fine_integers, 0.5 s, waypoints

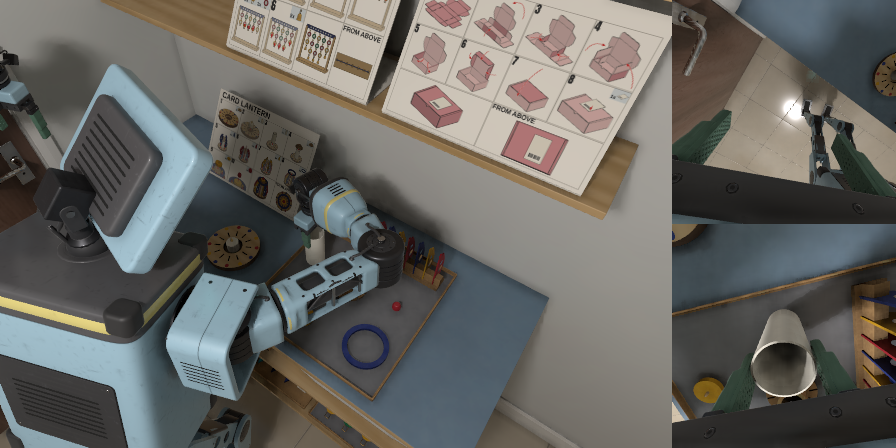R 502 -264 122, 0 0 -100, 93 -36 0, 57. L 377 413 463, 0 1 -100, 0 -100 -1, 110. Base. Camera -287 -538 1157, 63 17 -76, 26 -97 0
50208,-26393,12228,25913,17760,60,5686,37712,41339,46298,-31307,-41,39,11000,0,0,0

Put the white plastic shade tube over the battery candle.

49259,-15469,15788,25899,17762,38,5458,37710,41393,46298,-31312,-42,30,11000,-8,-5,2
